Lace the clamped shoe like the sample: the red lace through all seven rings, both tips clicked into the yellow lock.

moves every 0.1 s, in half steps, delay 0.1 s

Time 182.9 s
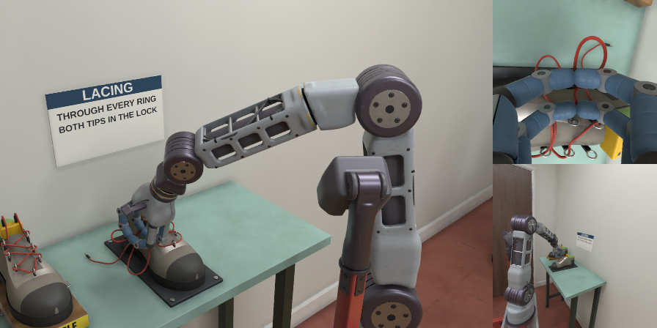C524 R444646473452585522433449553000t519494631i518506631m482508631r482494631e562560452

R503500501501500497500
R500498500503502497500
R500496500505504496500
R500500500507506491500
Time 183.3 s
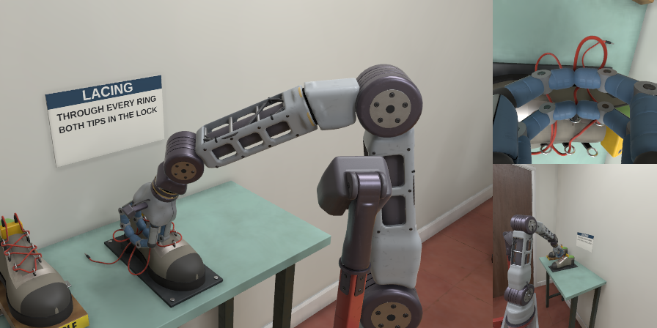C524 R444646473454585524433449553000t519494631i518506631m482508631r482494631e561560452

R498504501512510485500
R497508503518516479500
R496512508524520472500
R497514510527522469500
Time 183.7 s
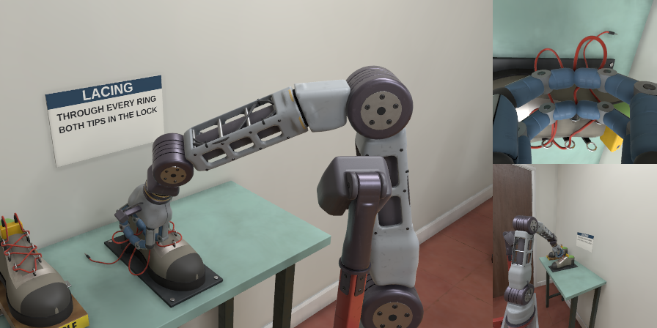C524 R444647474466587535431452554000t519494631i518506631m482508631r482494631e552562451

R500512511528522471500
R501510508525520474500
R503508508520516478500
R501504504514512485500
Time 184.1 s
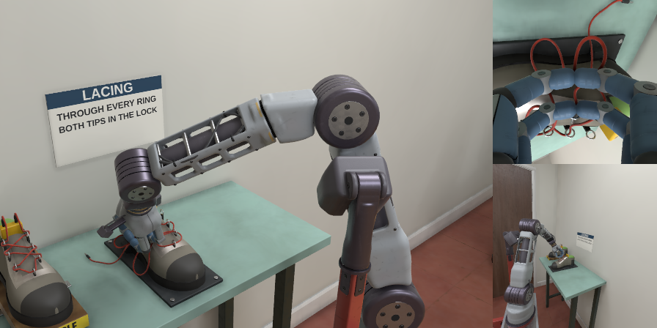C524 R445649477490584554430456556000t519494631i518506631m482508631r482494631e539566448

hold
R501500502503502497500
hold
hold
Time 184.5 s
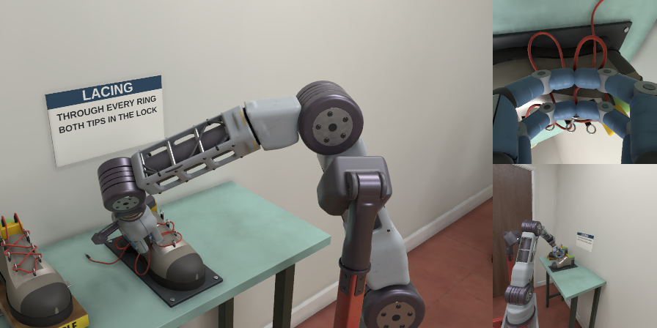C524 R445650477497582558430457557000t519494631i518506631m482508631r482494631e536567448

Rr500507496
Rt500501497i500497497m500497497r500503497
Rt500496499i500504499m500503499r500496499
Rt500492499i500508499m500506499r500492499
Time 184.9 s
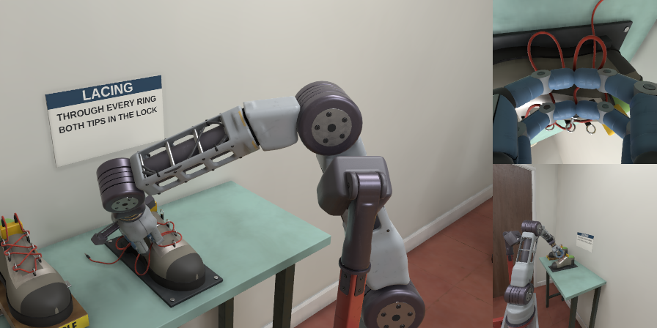C524 R445650477497581558430457557000t519493630i518506630m482509630r482493631e536567448

Rt500492501i500509501m500507501r500491500
R500500500498500501500t500495500r500492500
Rm500502500
Ri500501500
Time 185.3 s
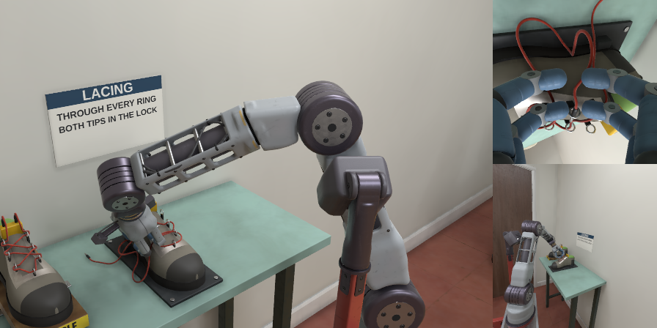C524 R445649477497582557430457557014t519485630i518515631m482515631r482484630e536567448

hold
Rr500500501
R501500497r500501501
R503492497
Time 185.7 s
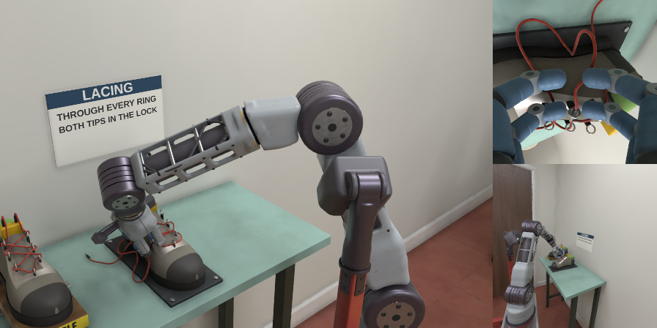C524 R445650477497582557430457557014t519485630i518515631m482515630r482484631e536567448

R507486495499500503500r500501500
R509482497493498509500
R511486500485496518500
R513486506476496528500
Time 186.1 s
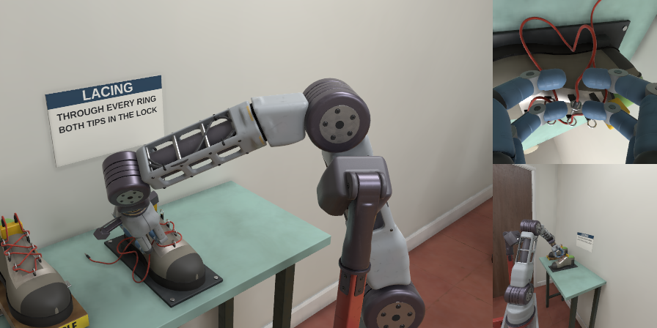C524 R447647476491584553432456558014t519485630i518515631m482515630r482484631e542565449

R514488510472496533500
R514488510472496533500
R512492509476496528500
R508494506482496521500
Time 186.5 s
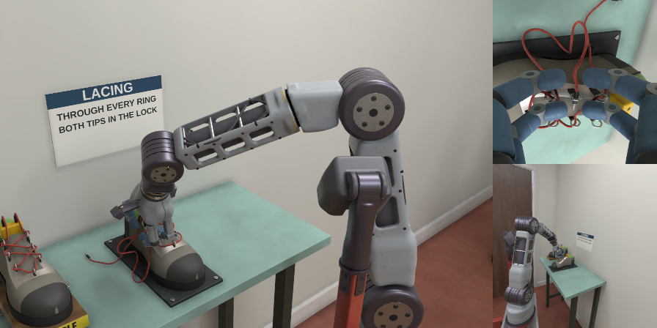C524 R449645478470588537441453565014t519485630i518515631m482515630r482484631e557561451

R506496504489498512500
R503498503496498506500
R501500502
hold
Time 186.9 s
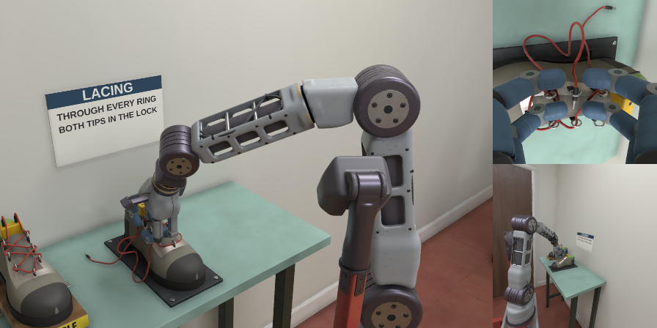C524 R449644478465588532443453567014t519485630i518515631m482515630r482484631e561560452

hold
R503502503493500509500
R506506506483498519500
R508508510478498523500
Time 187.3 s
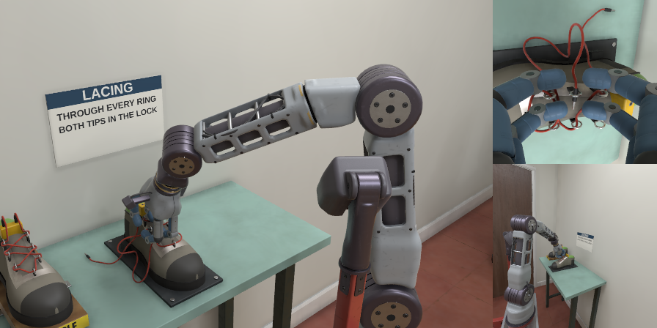C524 R450645479459587527445453569014t519485630i518515631m482515630r482484631e564560452

R505508509478498523500
R503508508485500518500
R500508506493500511500
R497508503
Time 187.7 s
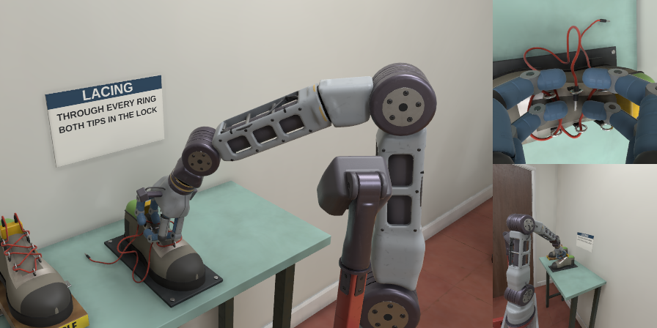C524 R450646480448584518450454573014t519485630i518515631m482515630r482484631e568559452

hold
Rm500501501
Rr500501500
Rt500501500i500498500m500500501r500502500
Rt500505500i500495500m500496501r500505500
Ri500495500r500505500
Rt500504500i500495500m500496501r500505500
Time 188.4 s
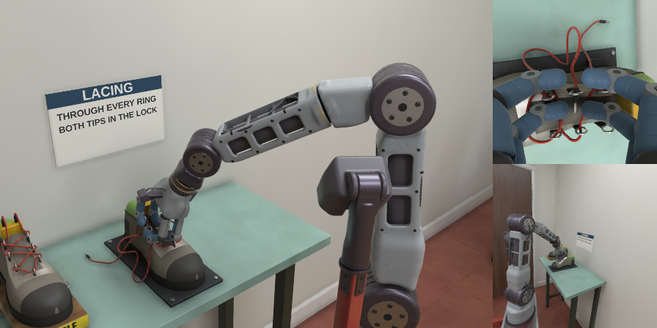C524 R449646480448584518450454573009t519488630i518512631m482513630r482487631e568559452

Rt500503500i500495500m500496501r500505500
Rt500503500i500495500m500496500r500505500
Rt500503500i500495500m500495500r500505500
Rt500504500i500495500m500495500r500505500
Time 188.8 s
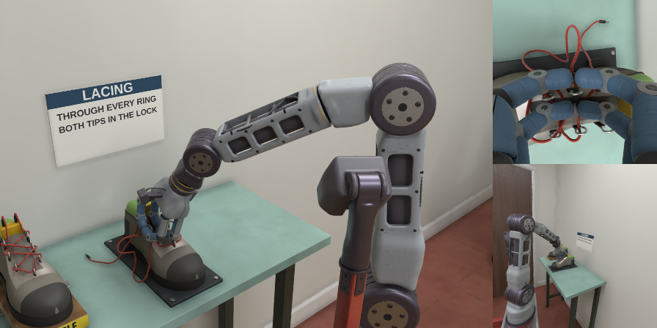C524 R449646480448584518450454573000t519492630i518507631m482508630r482493631e568559452

Rt500504500i500494499m500500501r500501500
Rt500505500i500494499
Rt500505499r500500499
Rt500506499
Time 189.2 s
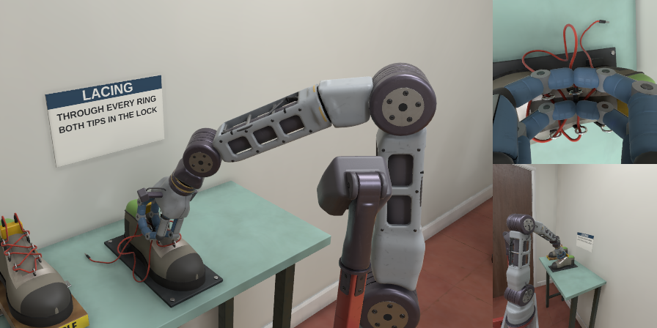C524 R450646480448584518450454573000t519494632i518506633m482508631r482493631e568559452

R498504501501500497500t500504497i500493495m500496498r500504498
R498506501514500480500t500509493i500485489m500489494r500512493
R497508503526500465500t500514488i500477482m500481488r500520487
R501506508520498474500t500517485i500473477m500476482r500525481
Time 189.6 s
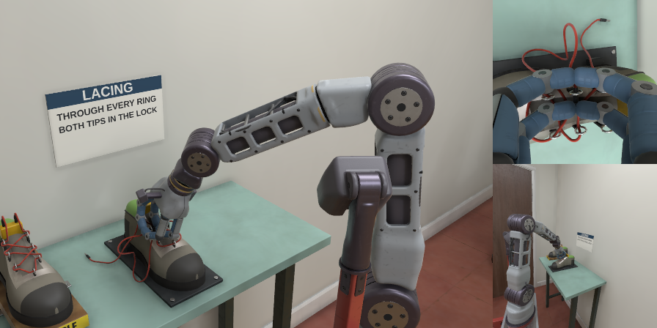C524 R449647480455586523447454571000t519495632i518505632m482508630r482493631e563560452

R508502510506496494500
R512498511496494508500
R513494508492492513500
R515488505498496505500t499516487
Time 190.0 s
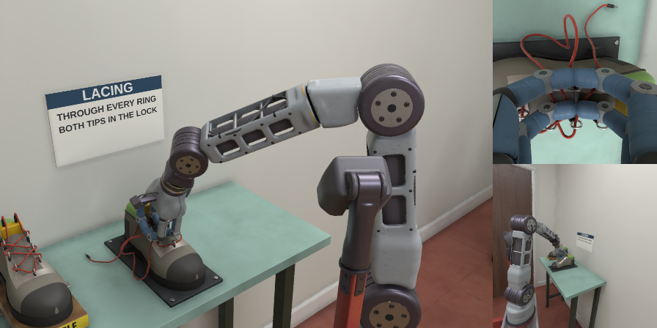C524 R451647482458587525443453567000t519495631i518505632m482508631r482494631e566560452

R517484505504504492500m500475481
R518484504508508487500
R519486506509508488500
R514490504508506493500
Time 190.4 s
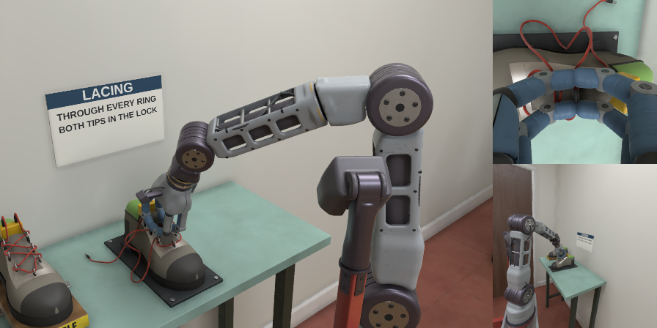C524 R455644483462588528442454567000t518495631i518505632m482508631r482494631e567559452

Rt501514489i500476481m500477483r500522483
Rt501510492i500481486m500482488r500517488
Rt500506495i500488492m500488493r500512493
Rt500501498i500494496m500494497r500506497
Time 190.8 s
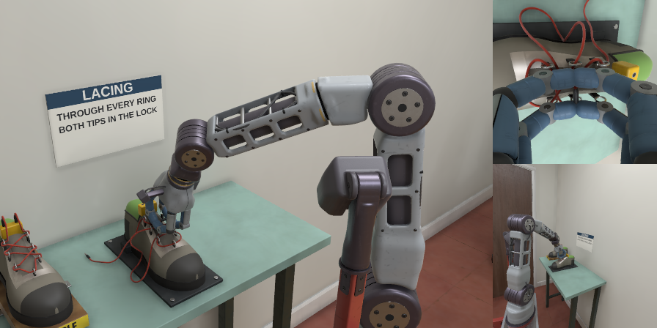C524 R456643483465588531442453567000t519495631i518505632m482508631r482494631e567559452

R503494509502498499500t500500498i500497497m500496498r500504498
R511480526508492499500
R522462545516486498500t500501498r500504497
R533446565525480498500i500497498
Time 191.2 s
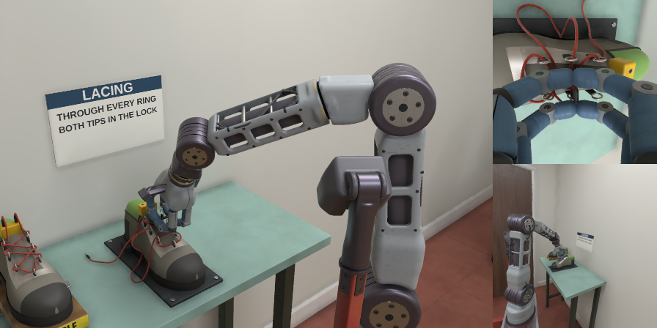C524 R457640487464587533440451563000t519493630i518505631m482508631r482494632e570559452

R539434582529476498500
R545426590534472499500i500498498
R547422596535470498500
R547422598537470497500
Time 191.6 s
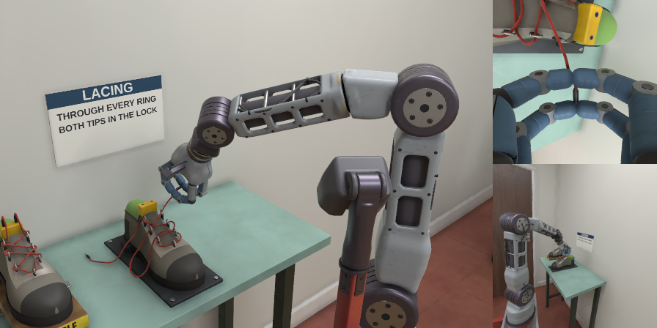C524 R465627503458580543430441540000t519492630i518505631m482508631r482494631e582559449

R547422598537470497500t500501499
R547422596537470497500
R545426592535472498500
R540434583531476498500
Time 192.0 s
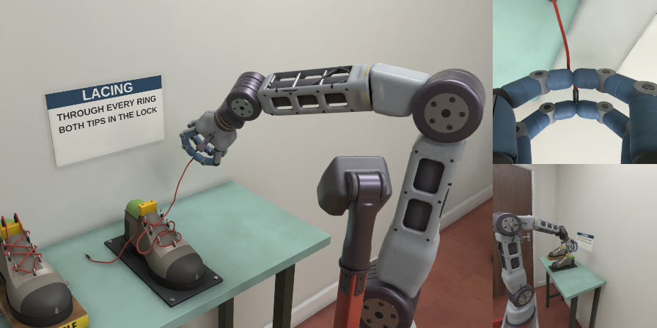C524 R475610524449568552424436509000t519492630i518505630m482508631r482494631e589560443

R534446566527480499500
R523462547521486499500
R511484526511488494500
R496510501500486487500
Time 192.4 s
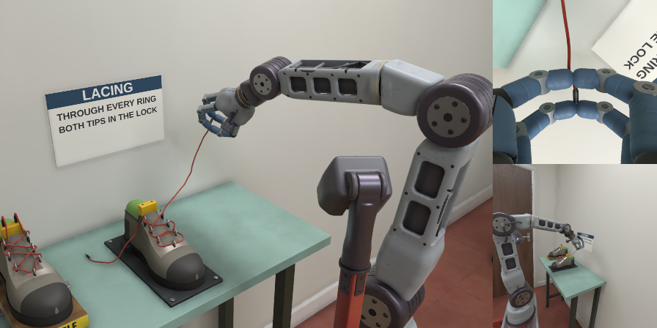C524 R481600536442560556424437488000t519492630i518505630m482508631r482494631e589560440

R483534483491480475500
R472552470485472465500
R465566461481466458500
R461578456477462453500
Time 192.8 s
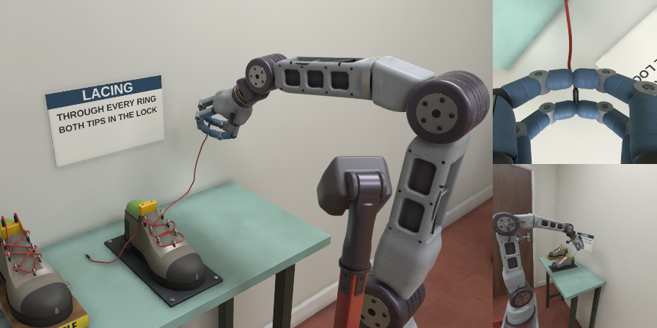C524 R477608532447573542416451479000t519492630i518505630m482508631r482494631e582559446

R464586453476458449500
R470596451477458447500
R483604453478460449500
R499610456479462452500
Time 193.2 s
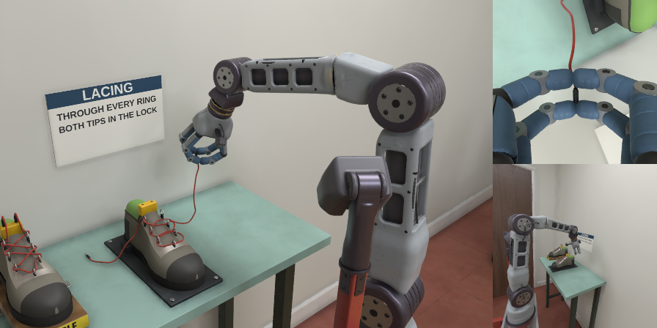C524 R471627521469594516411477459000t519492630i518505630m482508631r482494631e565560458

R517610458482468460500
R533610463484474467500
R537608472486478473500
R530604487489480476500
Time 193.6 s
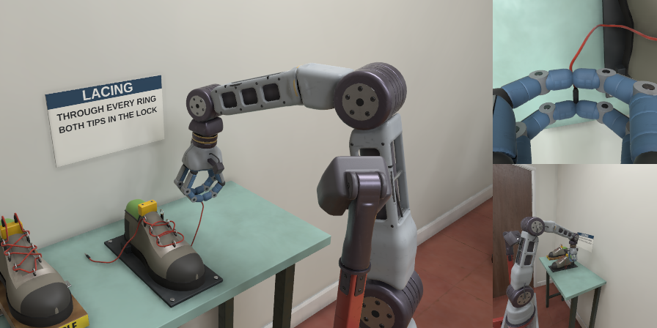C524 R476650513493600500418494442000t519492630i518505630m482508631r482494631e556562464

R508590506491484480500
R484566527
R467546544498496494500
R459532551
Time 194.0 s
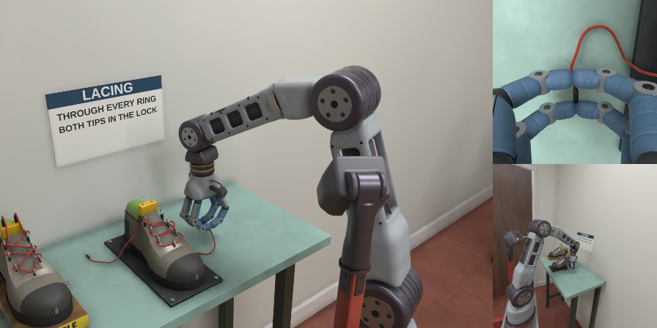C524 R476666515505600494424500435000t519492630i518505630m482508631r482494631e544566472

R458528549
R460524548
R464522542
R473518531
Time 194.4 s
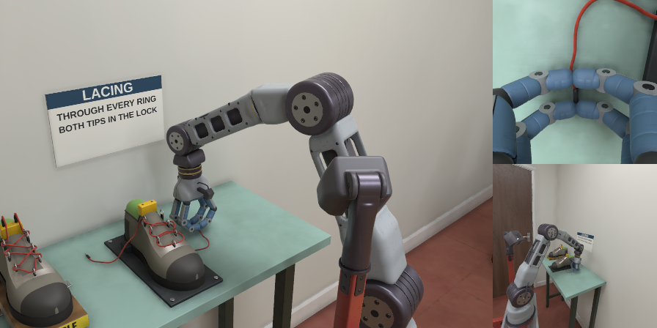C524 R468672525506600494424501435000t519492630i518505630m482508631r482494631e535572480

R483512519
R493506509
Rm500496498
hold
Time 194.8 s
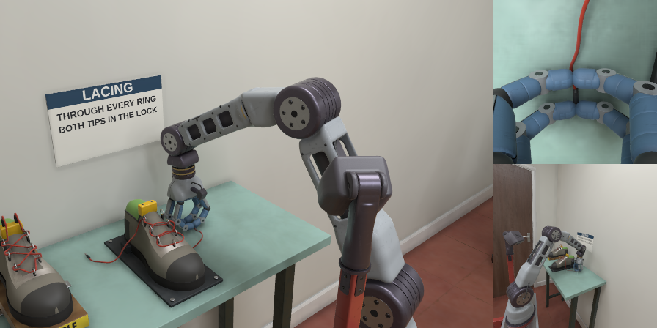C524 R465674528505600495424501435000t519492630i518505630m482508631r482494631e532574482

hold
Rt500500499i500499499m500497499r500503499
Rt500495500i500506500m500502499r500498499
Rt500488501i500514501m500508500r500491500
Rt500488501i500516501m500510500r500488500
Ri500511501m500510501
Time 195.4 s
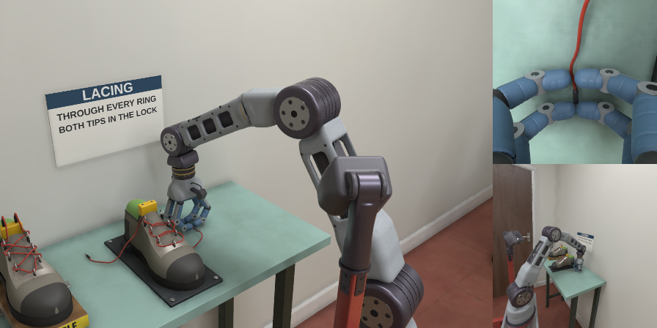C524 R465674529505600495424501435014t519484630i518513631m482511630r482490630e532574482

Rt500498500i500504500m500507501r500492501
Rm500506501r500495501
Rt500501500
Rt500501500i500499499m500503501
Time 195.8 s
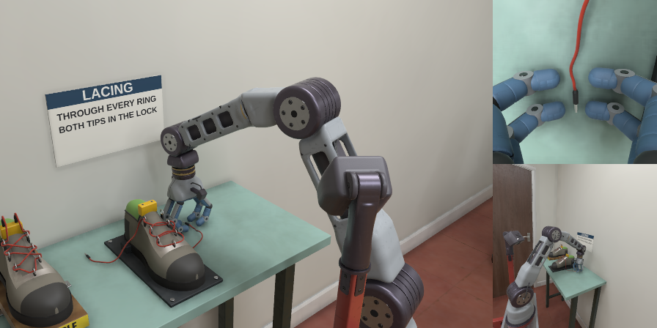C524 R465674529505600495424501435025t519480630i518520631m482519630r482481630e533574482

Rt500501500
R499498498t500501500i500499500m500501501
R501488497501500502500i500499500
R504482494504500505500t500501500i500498500m500500501r500500501
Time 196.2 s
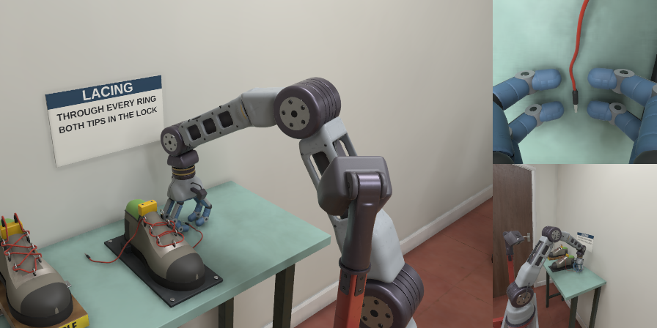C524 R465673528505600495424501435023t519481630i518520630m482520631r482480631e533574481

R511480488507500508500m500498500r500502500
R512486485509500507500i500499500
R507492491506500506500
hold
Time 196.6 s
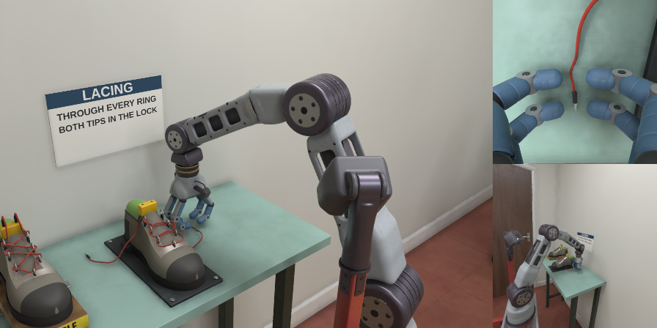C524 R467670526500600500424500435021t519482630i518518630m482519631r482481631e538570477

Rm500499500
R500500500
R503506497500502500500
R507516491500504500500
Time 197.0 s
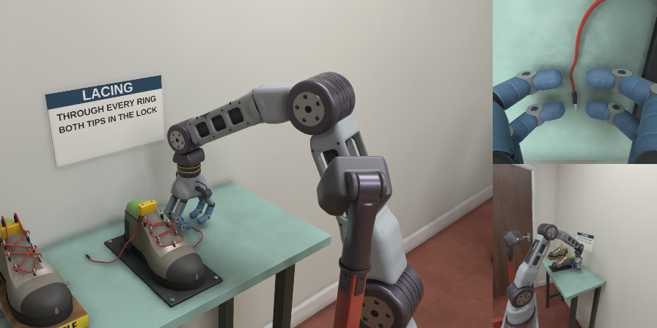C524 R467670526500600500424500435020t519482630i518518630m482518631r482481631e538570477

R511524488500506500500
R507522491
R503514497
R500506500
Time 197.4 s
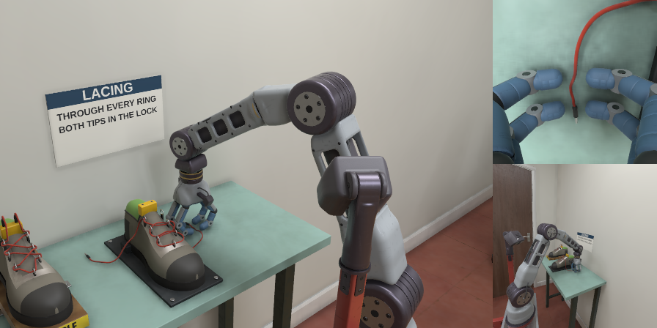C524 R468674524500600500422500437020t519482630i518518630m482518631r482482631e539570477

R500504500
hold
hold
Rt500501500m500499500r500501500
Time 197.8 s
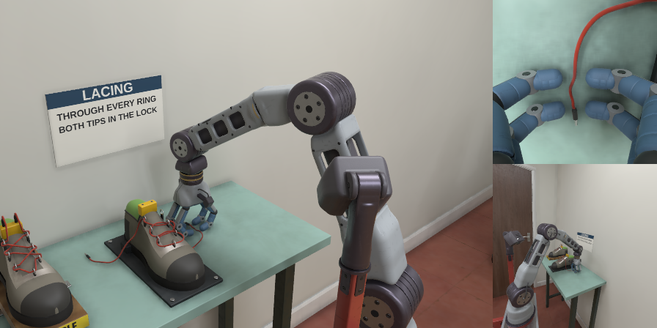C524 R468674524499600500422500437020t519482630i518518630m482518630r482482630e539570477

Rt500504500i500496500m500496500r500504500
Rm500495500r500505500
Rt500504500i500496500r500505500
Rt500503501i500496501m500496501r500505501
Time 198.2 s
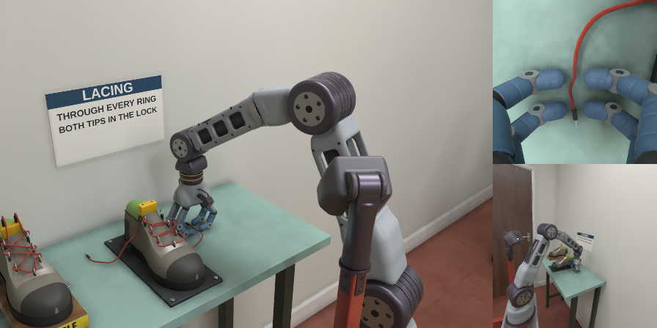C524 R468674524499600500422500437014t519485630i518515630m482514630r482485630e539570477

Rt500503501i500496501m500496501r500504501
Rt500503500i500496500m500495500r500505500
Rt500504500i500495500m500495500r500505500
Rt500504500i500495500m500495500r500505500
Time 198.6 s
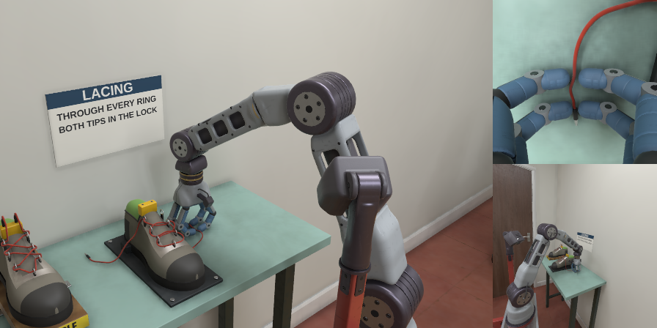C524 R468674524499600500422500437005t519489630i518510630m482510630r482491631e539570477

Rt500504500i500496500m500501500r500499500
Rt500504500i500495500m500501500r500499500
Rt500504500i500495500
Rt500504500i500495500
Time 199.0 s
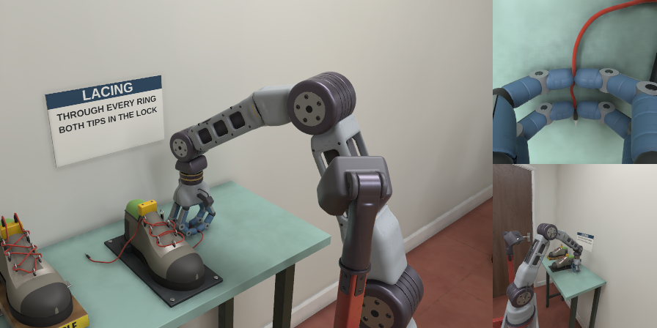C524 R468674524499600500422500437000t519493631i518507631m482510631r482490631e539570477

Rt500504497i500493496m500493496r500507496
Rt500509493i500485490m500485491r500515491
Rt500514489i500478483m500479485r500522485
hold
